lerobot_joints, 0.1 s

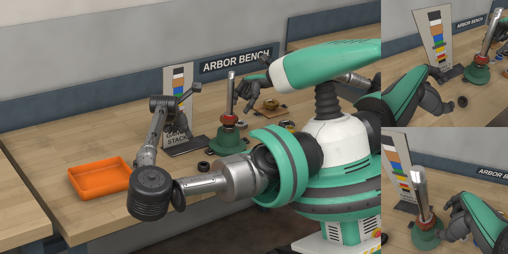R joints 102 53 -65 125 -116 72 -95, 554 -49 143, 4 49 -87, 100 -6 1, 32, tips 15 14 125, 15 79 125, 6 43 74, -10 40 66, -22 39 59. L joints 142 88 -107 129 102 -53 40, 497 192 134, -9 -49 -87, -98 19 -1, 51, tips 15 -14 124, 24 -79 125, 6 -79 125, -10 -40 66, -21 -39 59. Torso joints 76. Base. Camera -769 1017 957, 74 -49 -47, -54 -84 2
{"right_j1.pos": 101.9, "right_j2.pos": 52.6, "right_j3.pos": -64.6, "right_j4.pos": 124.5, "right_j5.pos": -115.6, "right_j6.pos": 72.3, "right_j7.pos": -95.5, "right_grip.pos": 33, "right_thumb_x.pos": 14.8, "right_thumb_y.pos": 14.4, "right_thumb_z.pos": 124.6, "right_index_x.pos": 15.1, "right_index_y.pos": 79.1, "right_index_z.pos": 125.3, "right_middle_x.pos": 6.1, "right_middle_y.pos": 43.4, "right_middle_z.pos": 74.3, "right_ring_x.pos": -9.8, "right_ring_y.pos": 40.3, "right_ring_z.pos": 65.9, "right_little_x.pos": -21.7, "right_little_y.pos": 39.0, "right_little_z.pos": 59.4, "left_j1.pos": 142.2, "left_j2.pos": 88.2, "left_j3.pos": -107.0, "left_j4.pos": 128.9, "left_j5.pos": 101.7, "left_j6.pos": -53.0, "left_j7.pos": 39.6, "left_grip.pos": 53, "left_thumb_x.pos": 15.3, "left_thumb_y.pos": -13.7, "left_thumb_z.pos": 124.1, "left_index_x.pos": 23.6, "left_index_y.pos": -79.3, "left_index_z.pos": 125.3, "left_middle_x.pos": 6.5, "left_middle_y.pos": -79.4, "left_middle_z.pos": 125.2, "left_ring_x.pos": -9.6, "left_ring_y.pos": -40.5, "left_ring_z.pos": 65.6, "left_little_x.pos": -21.3, "left_little_y.pos": -39.1, "left_little_z.pos": 59.2, "t1.pos": 76.0, "forward.pos": 0.0, "left.pos": 0.0, "turn_left.pos": 0.0}

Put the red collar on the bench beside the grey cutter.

{"right_j1.pos": 101.9, "right_j2.pos": 47.5, "right_j3.pos": -66.5, "right_j4.pos": 124.0, "right_j5.pos": -119.4, "right_j6.pos": 73.6, "right_j7.pos": -91.9, "right_grip.pos": 25, "right_thumb_x.pos": 14.8, "right_thumb_y.pos": 20.0, "right_thumb_z.pos": 124.6, "right_index_x.pos": 15.1, "right_index_y.pos": 74.3, "right_index_z.pos": 125.3, "right_middle_x.pos": 6.1, "right_middle_y.pos": 43.4, "right_middle_z.pos": 74.4, "right_ring_x.pos": -9.9, "right_ring_y.pos": 39.6, "right_ring_z.pos": 65.7, "right_little_x.pos": -21.3, "right_little_y.pos": 39.0, "right_little_z.pos": 59.3, "left_j1.pos": 142.3, "left_j2.pos": 88.2, "left_j3.pos": -107.0, "left_j4.pos": 129.0, "left_j5.pos": 101.6, "left_j6.pos": -53.0, "left_j7.pos": 39.7, "left_grip.pos": 52, "left_thumb_x.pos": 15.3, "left_thumb_y.pos": -14.3, "left_thumb_z.pos": 124.1, "left_index_x.pos": 23.2, "left_index_y.pos": -79.2, "left_index_z.pos": 125.3, "left_middle_x.pos": 6.5, "left_middle_y.pos": -79.3, "left_middle_z.pos": 125.2, "left_ring_x.pos": -9.7, "left_ring_y.pos": -40.1, "left_ring_z.pos": 66.0, "left_little_x.pos": -20.9, "left_little_y.pos": -38.9, "left_little_z.pos": 59.1, "t1.pos": 75.9, "forward.pos": 0.1, "left.pos": -0.1, "turn_left.pos": 0.0}
